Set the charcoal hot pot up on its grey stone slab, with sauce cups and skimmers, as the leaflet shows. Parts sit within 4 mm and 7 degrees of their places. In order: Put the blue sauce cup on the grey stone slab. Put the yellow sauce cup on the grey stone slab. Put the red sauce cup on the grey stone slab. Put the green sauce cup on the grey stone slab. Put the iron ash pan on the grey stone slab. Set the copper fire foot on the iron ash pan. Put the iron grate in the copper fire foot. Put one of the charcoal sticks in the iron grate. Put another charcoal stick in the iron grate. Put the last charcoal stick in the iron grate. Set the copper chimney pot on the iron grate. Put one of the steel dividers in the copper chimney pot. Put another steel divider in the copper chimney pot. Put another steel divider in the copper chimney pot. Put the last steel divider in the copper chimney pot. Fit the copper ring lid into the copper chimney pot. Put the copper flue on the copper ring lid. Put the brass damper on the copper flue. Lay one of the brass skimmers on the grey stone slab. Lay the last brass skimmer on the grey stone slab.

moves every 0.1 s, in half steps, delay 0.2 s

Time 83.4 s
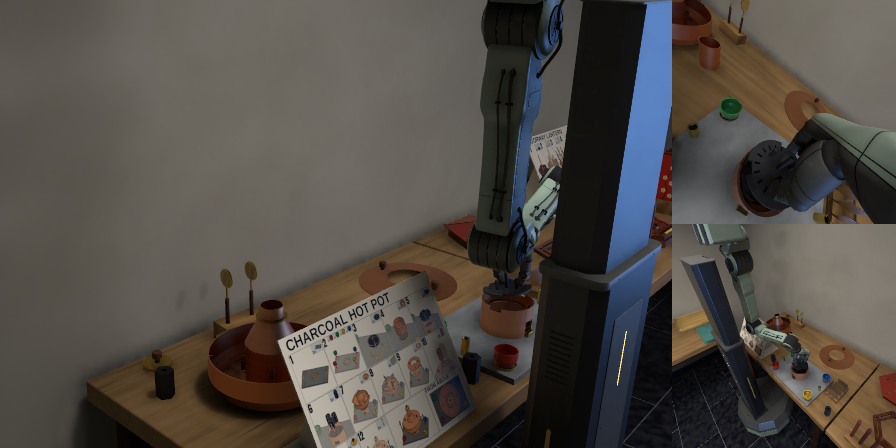C520 R608684663514598487427518566015t519533648i521581650m508554576r486551567e577630584

R500498500
hold
hold
hold
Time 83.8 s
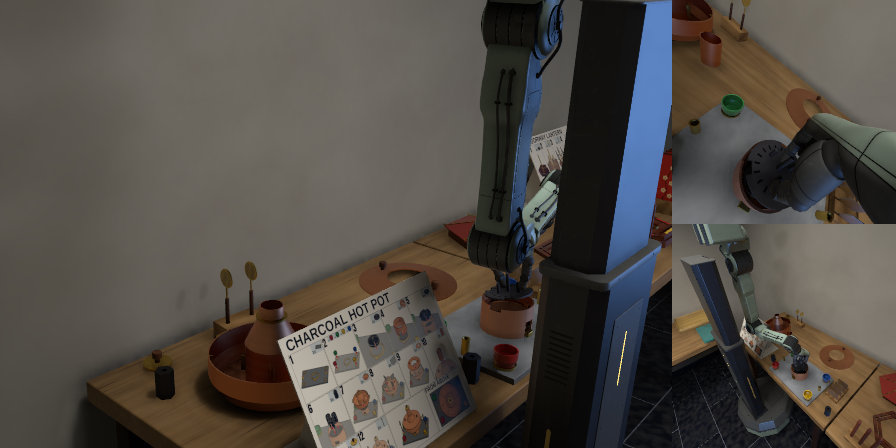C520 R608685663514598487427519566015t519533648i521581650m508554576r486551567e577630584

R500500500
R502504499501498497500
R502508499
R502510499
R498508501502500499500
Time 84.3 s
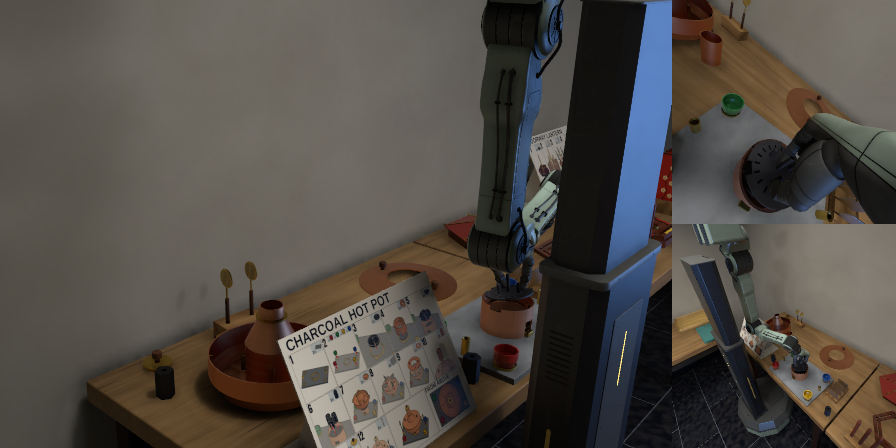C520 R609686663516598487427520565015t519533648i521581650m508554576r486551567e577630583

R497506502
R494506502
R497508502
R498508501501500502500
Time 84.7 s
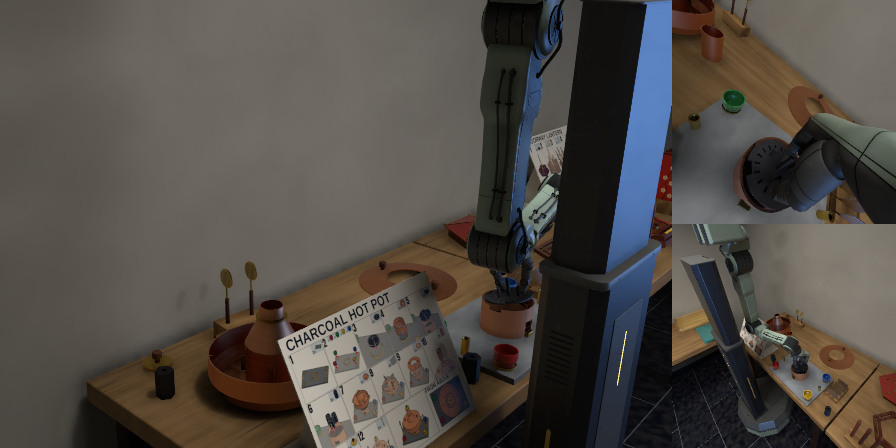C520 R608688663516598488427520565015t519533648i521581650m508554576r486551567e577630583

R500508500502500503500t502514497i502485496
R503508498506500506500
R507508496509500511500
R506506494512500514500
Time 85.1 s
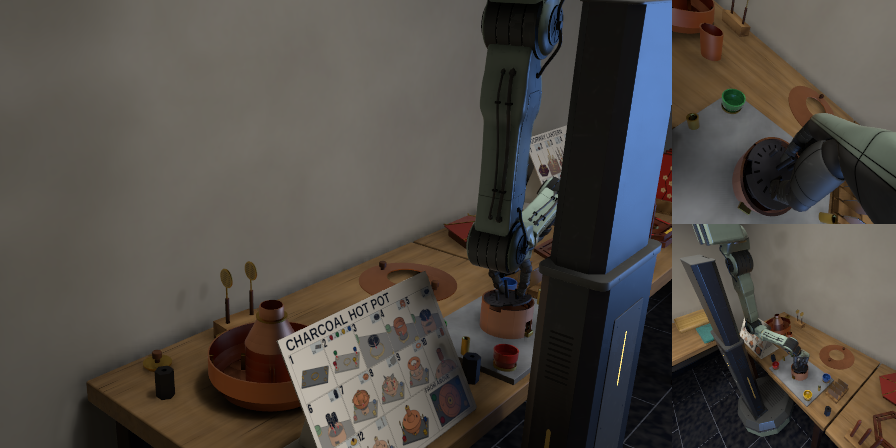C520 R608690664515598489427518565015t520533648i521581650m508554576r486551567e577630583

R506506494512500514500
R506508494511500512500
R505508497508500509500
R503508498507500507500
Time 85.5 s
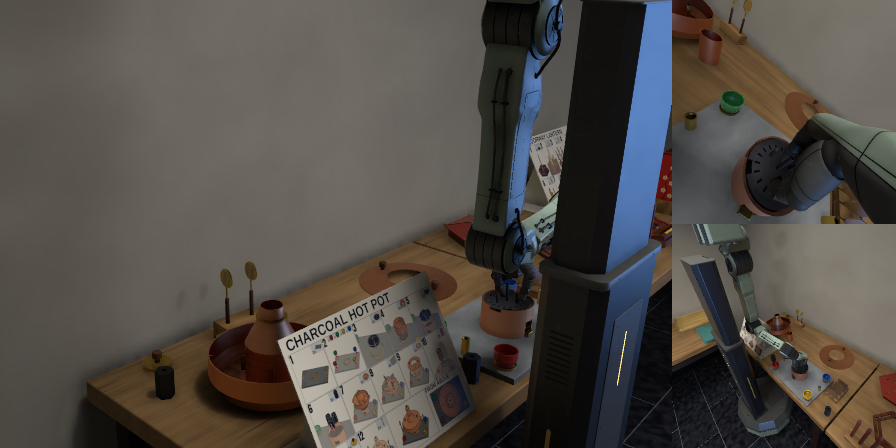C520 R609692663505600498425505566015t520533649i520581650m508554576r486551567e576630583

R502508499
R502508499
R500506500
R499506498
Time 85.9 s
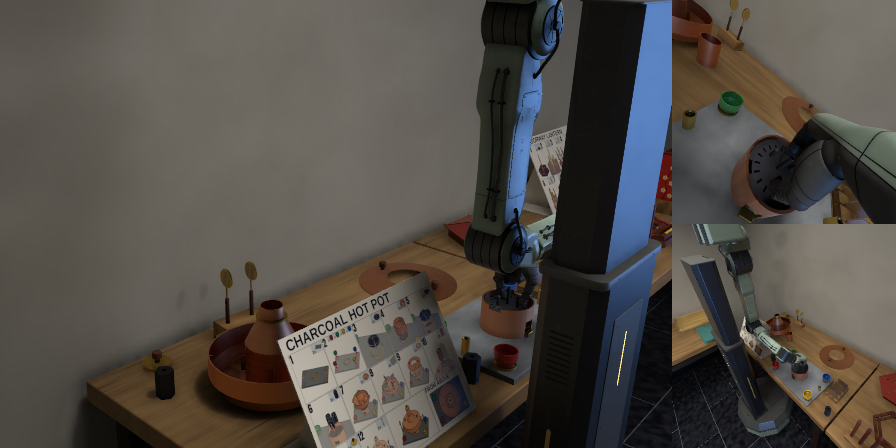C520 R609695662501600502425499567015t520533649i520581650m508554576r486551567e576630583

R499508498
R500508500
R500504500
R500500500
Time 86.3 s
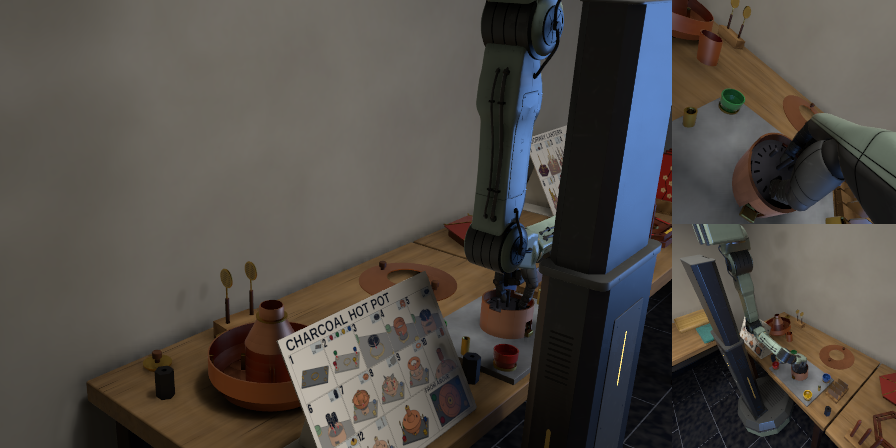C520 R609697662501600502425499566015t520533649i520581650m508554576r486551567e576630583

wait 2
Rt500508498i501492498
Rt500501500i500499500
Rt500499500i500501500
hold
Rt500499500i500501500
Rt500499500
Rt500495500i500504500
R500496500t500490500i500508500m500499506r500498505
R500476500i500509500m500498509r500497508
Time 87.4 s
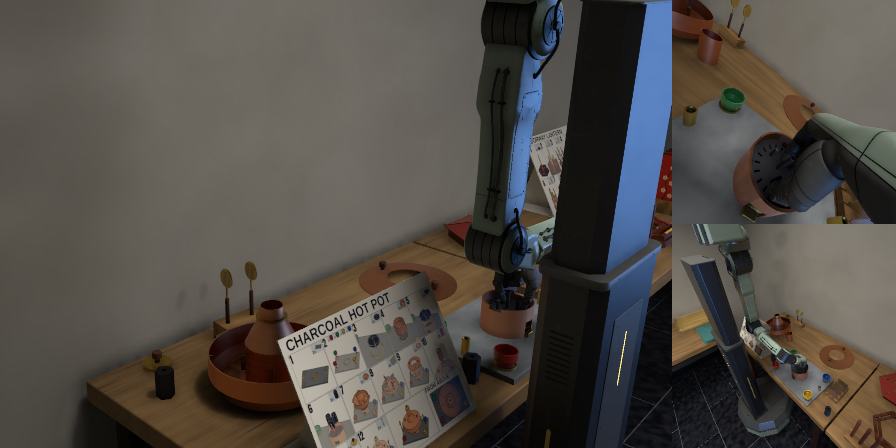C520 R609697662501600502425499567020t520530649i520584650m508554576r486551567e576630583

R501452502500502500500i499505500m500499510r500498509
R515440512498510501500m500500507r500499507
R534442525498522501500m500500505
R562468545500534500500r500500503
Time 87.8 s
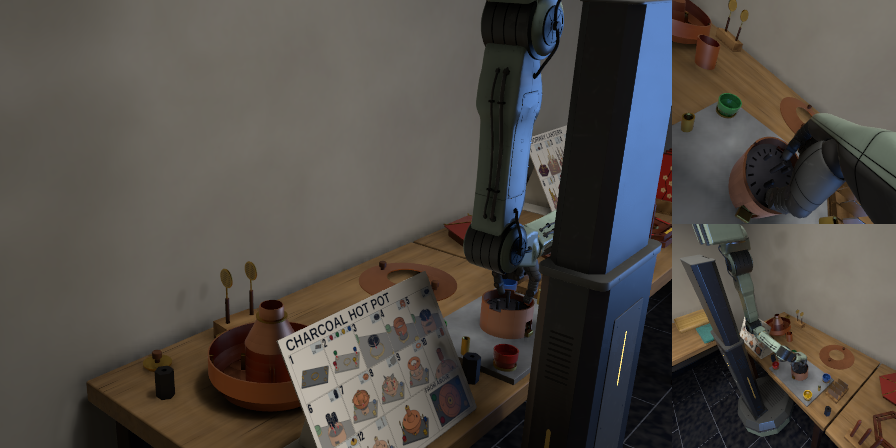C520 R611688663501600502428499569032t520521649i519592650m508553586r487548577e576630583

R583498562500542500500t499500500m500500502
R593514570498544501500
R594518572500546500500
R593518570502546499500
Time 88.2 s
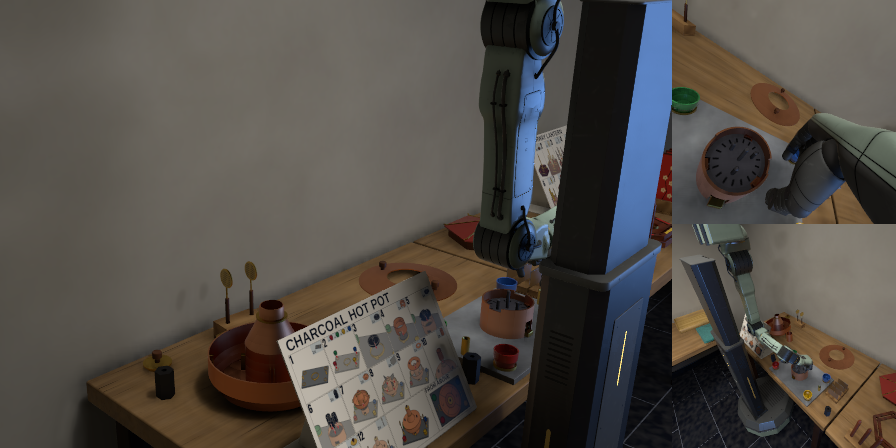C520 R627686675500600500451500587032t519521649i519592650m508553589r487548580e585630591

R592516568501546497500
R592516568501546497500
R590518570502546499500
R588518566502544499500
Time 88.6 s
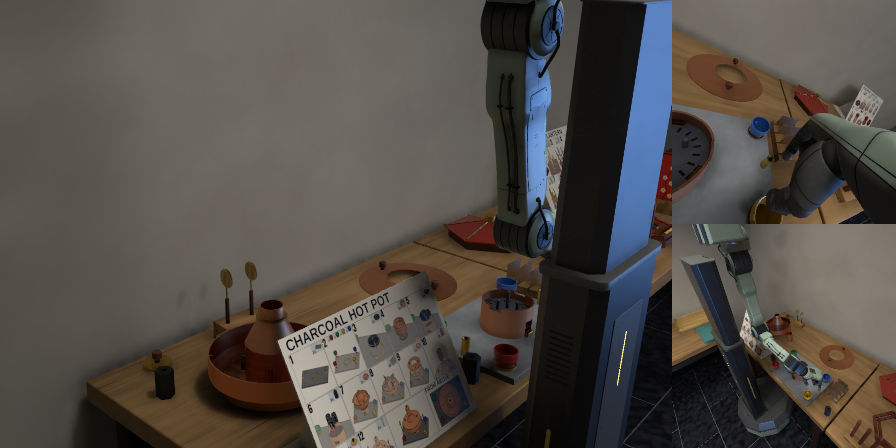C520 R650690692499600499488501599032t519521649i519592650m508553589r486548580e596627602

R583516562501540497500
R570512554501534497500
R557510546502530496500
R545508535502524496500
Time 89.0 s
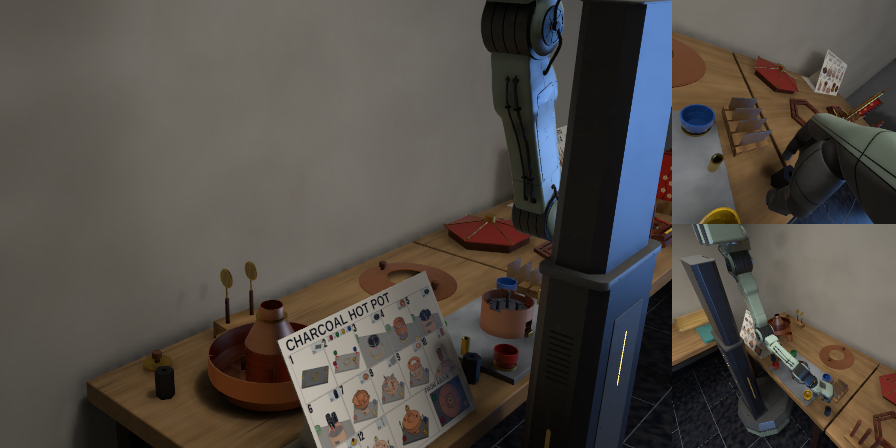C520 R666693704499600499514501599032t519521649i519592650m508553589r486548580e607622614

R533508524501518497500
R518504512
hold
hold
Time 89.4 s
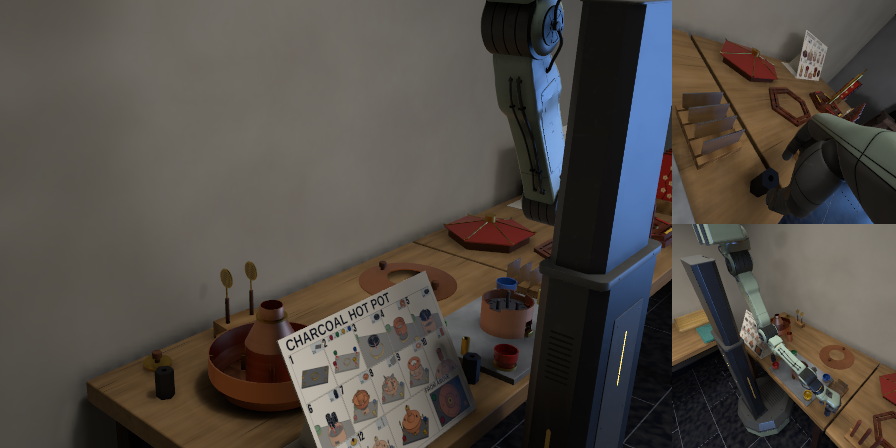C520 R673694709499600499527501596032t519521649i519592650m508553589r486548580e611619619

hold
hold
R500502500
R500514500t500504500i500497500
